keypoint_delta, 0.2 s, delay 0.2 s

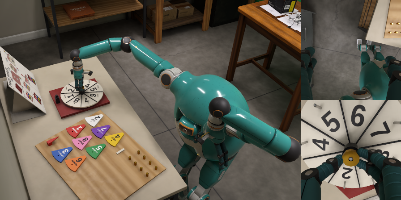R -386 1340 1607, 1 100 3, -6 3 -100, 22, tips 0 -21 146, 12 20 147, -12 17 146. L 254 1015 844, 0 100 0, -62 0 79, 126, tips 0 75 145, 12 -74 147, -12 -74 147. Base. Camera 1426, 2 67 75, 100 -3 0

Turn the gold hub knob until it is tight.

R500500499520501472481499526t500512496i500492497m500495498 L500500500 B500500500
